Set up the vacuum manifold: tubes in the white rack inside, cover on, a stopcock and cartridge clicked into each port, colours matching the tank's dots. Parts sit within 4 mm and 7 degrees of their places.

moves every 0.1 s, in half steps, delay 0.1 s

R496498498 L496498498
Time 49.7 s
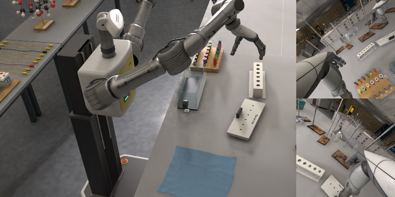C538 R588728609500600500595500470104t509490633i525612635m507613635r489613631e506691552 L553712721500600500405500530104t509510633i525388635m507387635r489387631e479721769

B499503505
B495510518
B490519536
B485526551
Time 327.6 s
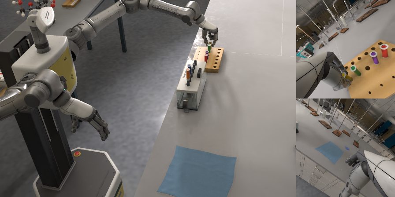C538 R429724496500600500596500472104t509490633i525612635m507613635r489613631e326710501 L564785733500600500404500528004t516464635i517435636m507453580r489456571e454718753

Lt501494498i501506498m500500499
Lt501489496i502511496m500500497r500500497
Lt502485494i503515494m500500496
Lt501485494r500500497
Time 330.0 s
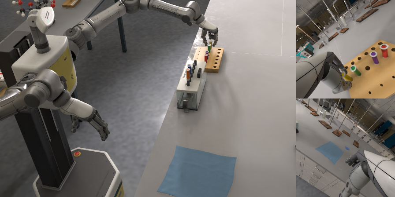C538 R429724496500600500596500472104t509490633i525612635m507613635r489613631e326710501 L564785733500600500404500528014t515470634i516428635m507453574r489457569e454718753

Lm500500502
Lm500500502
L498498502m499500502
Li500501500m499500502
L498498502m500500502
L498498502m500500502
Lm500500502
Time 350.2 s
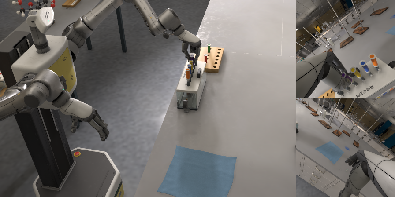C538 R428724495500600500596500472104t509490633i525612635m507613635r489613631e326710501 L531751640501600500404501528002t516463633i517439635m507452568r489454560e454688721

Lt505464483
Lt505464483
Lt505464483
Lt505464483
Lt505464483
L500510504500480502500t505464483e501492476
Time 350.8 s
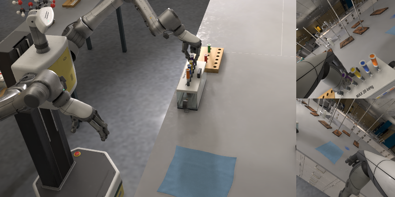C538 R428724495500600500596500472104t509490633i525612635m507613635r489613631e326710501 L531751641501600500404501528002t516463633i517439635m507452568r489454560e454688721

L500516504500442502500t505464483e500482446
L498518502502456500500t505464482
L498520500502520500500t505464482
L500522504502574500500t505464482
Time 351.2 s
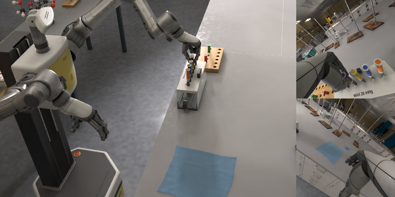C538 R428725495500600500596500472104t509490633i525612635m507613635r489613631e326710501 L531751640501600500400501507001t516463633i517439635m507452568r489454560e454686717

L499520510500592502500t504465483
L501520510498554502500t504465483e509526529
L501520506498480502500t504465483
L500520502500430502500t504465483
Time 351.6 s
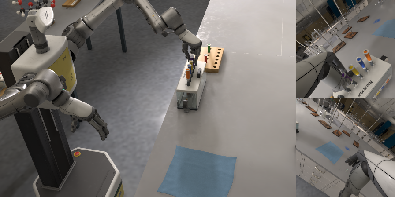C538 R428724496500600500596500472104t509490633i525612635m507613635r489613631e326710501 L531752641501600499412501548001t516463633i517439635m507452568r489454560e455689723

L500520500502418500500t504465483
L500516504502462500500t504465483e502490464
L499508506502536500500t504465483e502510518
L497506508500558500500t504465483
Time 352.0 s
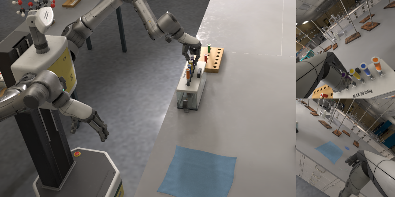C538 R428725495500600500596500472104t509490633i525612635m507613635r489613631e326710501 L531753640500600500401500515001t516462633i517439635m507452568r489454560e454687719

L499504508498520500500t504465483
L498504504500490500500t504465483
Lt504465483
L498504500500496500500t504465483
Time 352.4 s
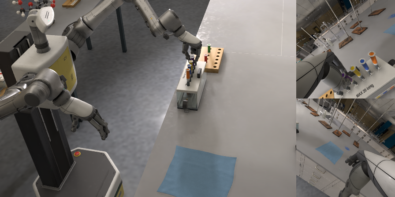C538 R428724496500600500596500472104t509490633i525612635m507613635r489613631e326710501 L531753641501600500404501529001t516463633i517439635m507452568r489454560e454688721

Lt504465483
Lt504465483
L498504504t504465483
Lt504465483
